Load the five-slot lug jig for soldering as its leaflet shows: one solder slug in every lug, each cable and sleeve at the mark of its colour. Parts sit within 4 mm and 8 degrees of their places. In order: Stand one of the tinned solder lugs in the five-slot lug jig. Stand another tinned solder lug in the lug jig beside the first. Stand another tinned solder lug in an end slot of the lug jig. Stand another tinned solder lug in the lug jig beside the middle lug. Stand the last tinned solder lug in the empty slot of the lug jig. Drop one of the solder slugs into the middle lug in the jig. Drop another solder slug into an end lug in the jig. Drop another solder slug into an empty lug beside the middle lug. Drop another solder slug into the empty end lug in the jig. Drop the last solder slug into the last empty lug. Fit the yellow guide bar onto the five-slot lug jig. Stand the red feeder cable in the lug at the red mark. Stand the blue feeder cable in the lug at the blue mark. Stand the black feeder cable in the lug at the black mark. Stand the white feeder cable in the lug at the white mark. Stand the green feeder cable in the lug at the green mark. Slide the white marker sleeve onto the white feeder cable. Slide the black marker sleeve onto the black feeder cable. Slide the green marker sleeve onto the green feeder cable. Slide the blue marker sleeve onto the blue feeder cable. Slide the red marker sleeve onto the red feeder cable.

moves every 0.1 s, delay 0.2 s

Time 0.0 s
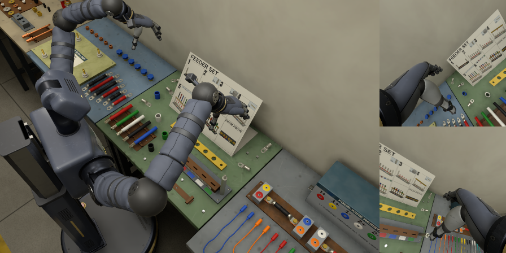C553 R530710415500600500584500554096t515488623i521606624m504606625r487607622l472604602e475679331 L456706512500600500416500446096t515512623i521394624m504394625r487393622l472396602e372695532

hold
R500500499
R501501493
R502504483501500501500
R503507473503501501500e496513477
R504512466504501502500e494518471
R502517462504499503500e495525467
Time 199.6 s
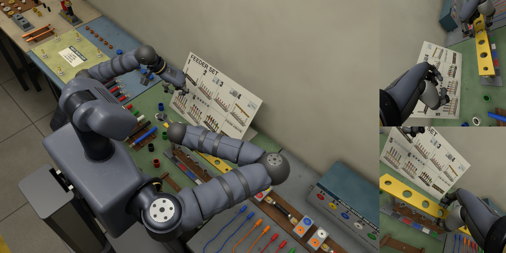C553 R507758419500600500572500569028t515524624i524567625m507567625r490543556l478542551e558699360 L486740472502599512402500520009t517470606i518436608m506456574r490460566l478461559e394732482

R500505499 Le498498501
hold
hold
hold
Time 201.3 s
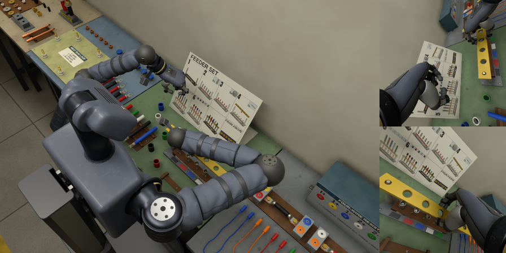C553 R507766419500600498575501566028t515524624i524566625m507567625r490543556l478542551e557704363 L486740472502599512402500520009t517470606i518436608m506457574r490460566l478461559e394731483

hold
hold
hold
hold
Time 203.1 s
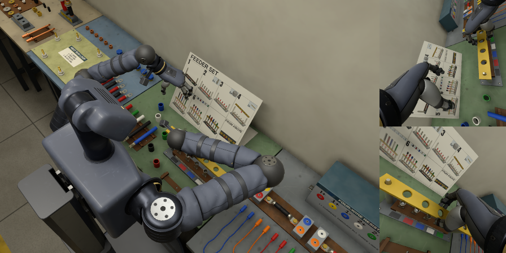C553 R507767419500600498575501566031t515522624i524568625m507569625r490543556l478542551e557705363 L486740472502599512402500520077t515499625i524408626m506406625r490460566l478461559e394731483

Rt500490500i500511500m499511500r500500503l500498504 Lt500487500i500511500m500512500
Rt500493500i500509500m499508500r500499504l500499503 Lt500489500i500511500m500512500
Rt500496500r500498507l501498506 Lt500491500i500512500m500511500
Rr500499504 Lt500498500i500510500m500505500
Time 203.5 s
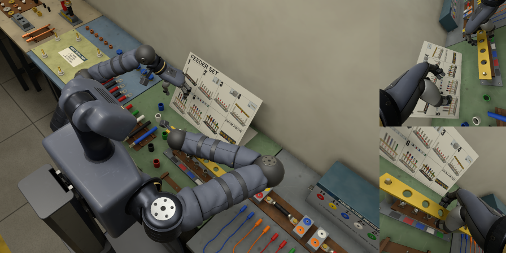C553 R507767419500600498575501566046t515515625i524576625m507577625r490542558l478540553e557705363 L486740472502599512402500520049t515483624i524419626m506421625r490460566l478461559e394731483

Rr499501503l500500503 Lt500498500m500504500
Rt500501500r500500502l500500502 Lt500501500i500501500m500501500
Rr500500502 Lt500495499i500502499m500503499r500500499l501500499
Lt500497500i500501500m500501500r499500500l501500501
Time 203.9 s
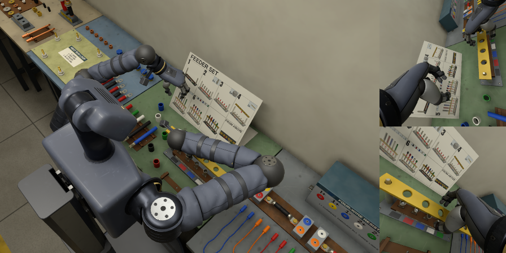C553 R507767419500600498575501566051t515514624i524579625m507579625r490542563l478540558e557705363 L486740472502599512402500520033t515478625i524430626m506430625r490460566l478461559e394731483

R500499500r500499501l501500501 L499501500t500497500i500503500m500502500r500500499l501500500
R500493500r500499501 L493503504499502500500t500501500i500499500m500499500r500500501l500500501
R500486500r500499501 L486507509498505501500t499500500i500499500m500499500
R499479500 L477512514496508503500i500499500
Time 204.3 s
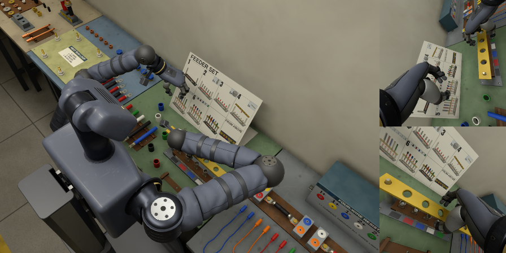C553 R507766419500600498575501566050t515514624i524579625m507579625r490541565l479539559e557705363 L485741472502599511402500521029t515475624i524432625m506432625r490460566l479461559e392731482

R499475500 L469516519493511504500
R499478500e500485500 L461521524491516505500
R500484500 L456524528490519506500
R500492500 L453526530490520505500
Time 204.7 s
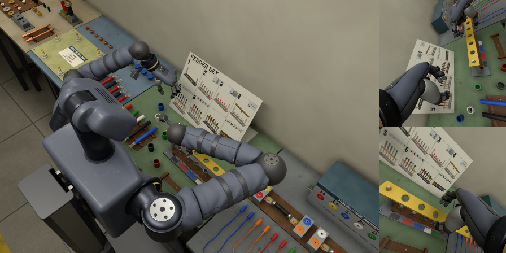C553 R507756419500600498575501566050t515514624i524579625m507579625r490540566l479539559e557699362 L469749481497600500409497541030t515475624i524431625m506431625r490460566l479461560e380730480

L452528529491519502500
L452529528493516497500
L452530528495513492500
L452531527498509487500
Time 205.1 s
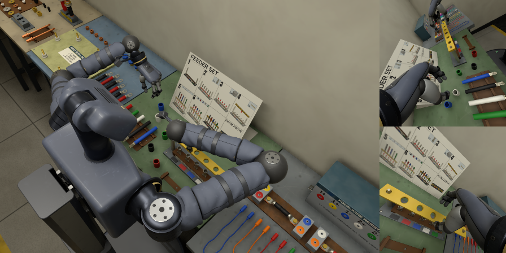C553 R507755419500600498575501566050t515514624i524579625m507579625r490540566l479539559e557698362 L451759492495599489421503561030t515475624i524431625m506431625r490460566l479461560e370728476

L453534526500506484500
L457536523501503484500
L464537520501502486500
L475536514501502490500
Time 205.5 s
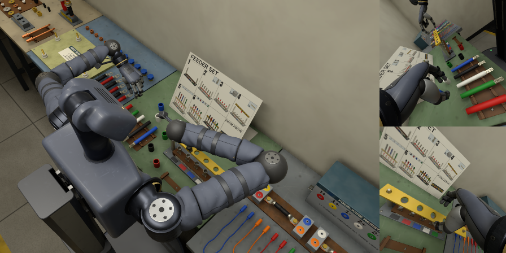C553 R507755419500600498575501566050t515514624i524579625m507579625r490540566l479539559e557698362 L430776504518597487430522568030t515475624i524431625m506431625r490460566l479461560e358725470

L486533507501502493500
L494526503
L499518501
L501509500
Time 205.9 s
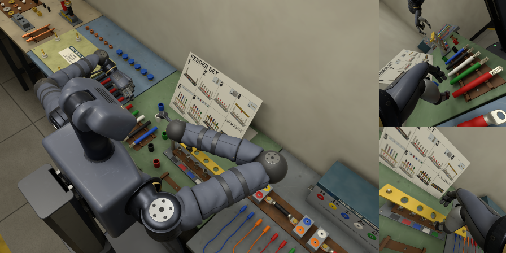C553 R507755419500600498575501566050t515514624i524579625m507579625r490540566l479539559e557698362 L425788507527595487433528569030t515475624i524431625m506431625r490460566l479461560e359732468

hold
hold
hold
L500505499
L499511499
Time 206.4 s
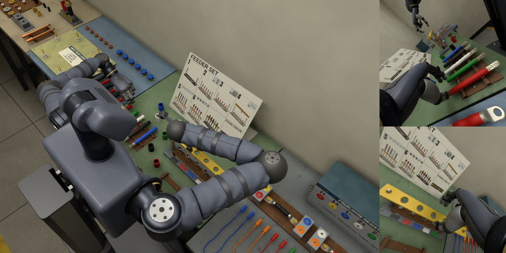C553 R507755419500600498575501566050t515514624i524579625m507579625r490540566l479539559e557698362 L425790507526596488433527569030t515475624i524431625m506431625r490460566l479461560e360733468

L499515499
L500516500
L500515500
L500513500
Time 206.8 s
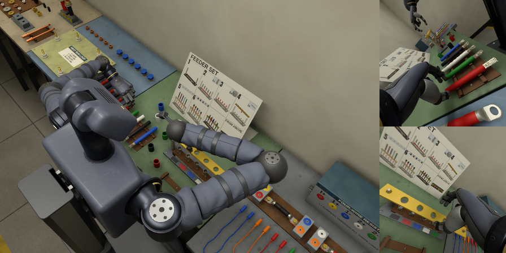C553 R507755419500600498575501566050t515514624i524579625m507579625r490540566l479539559e557698362 L424797507526596487433527569030t515475624i524431625m506431625r490460566l479461560e362736467

L500510499
L500506500500500500500
L500503500
hold
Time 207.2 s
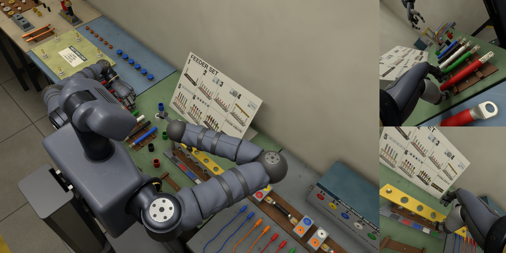C553 R507755419500600498575501566050t515514624i524579625m507579625r490540566l479539559e557698362 L424800507526596487433528569030t515475624i524431625m506431625r490460566l479461560e363739467

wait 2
Lt500495500i500505500m500504500
hold
Lt500495500i500505500m500505500
Lt500496500i500505500m500505500
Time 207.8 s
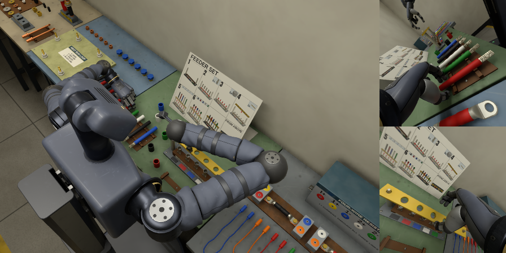C553 R507755419500600498575501566050t515514624i524579625m507579625r490540566l479539559e557698362 L424801507526596487433528569025t515473624i524433625m506432625r490460566l479461560e363739467

Lt500496500i500505500m500505500
Lt500496500i500505500m500505500
Lt500501500m500505500
Lt501492497i499504498m500503498r500500499l500500499
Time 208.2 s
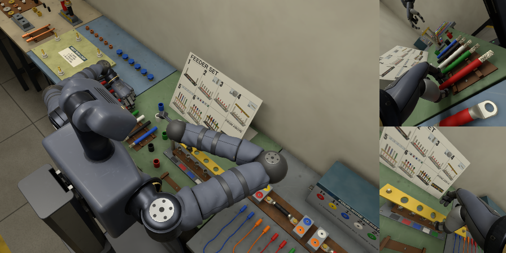C553 R507755419500600498575501566050t515514624i524579625m507579625r490540566l479539559e557698362 L424800507526596487433528569015t515469624i524439626m506438625r490460566l479461560e363739467

Lt502482494i498508497m500507496r500500497l500500497
Lt503474490i498512496m499510495l501500497
L500496500i498512496r500500497
L500489500i498513495m499511495r500500497l501499497
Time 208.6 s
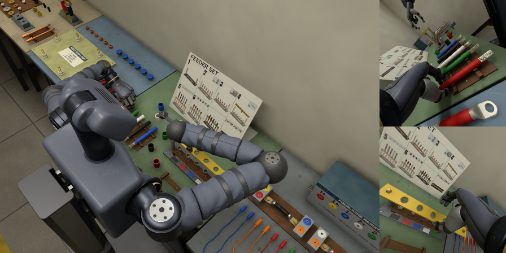C553 R507755419500600498575501566050t515514624i524579625m507579625r490540566l479539559e557698362 L424801507526596487433528569012t515467624i523440625m507440625r490460565l479461558e363739467

L500481500r500500497
L500476499r500500497l500500498
L500476499r500500497l500500498e491485503
L500480500e494487503
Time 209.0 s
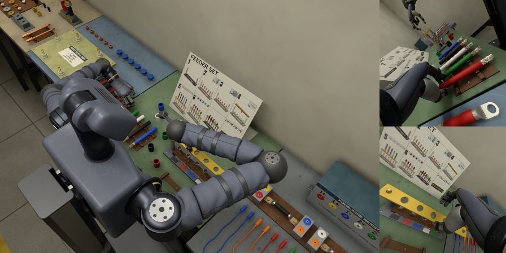C553 R507755419500600498575501566050t515514624i524579625m507579625r490540566l479539559e557698362 L424795507526596488433527569011t514467624i523440625m506440624r490460561l479460555e361736467

L500487500r500499497l500499498
hold
L500499499499500500500
Lm500510496r499499499l500499499
